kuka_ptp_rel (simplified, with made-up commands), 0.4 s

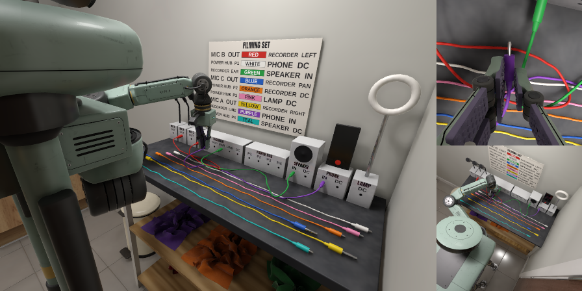R joints -76 104 73 112 -105 -96 -51, 659 131 932, 10 2 -99, 20 -98 0, 10. Torso joints 585. Base. Camera 59 -414 1252, 73 58 -37, 63 -78 3

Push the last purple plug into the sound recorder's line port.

PTP_REL {A1 6.30, A2 -0.84, A3 2.34, A4 1.12, A5 1.48, A6 2.15, A7 1.15}
GRIP(0.0)
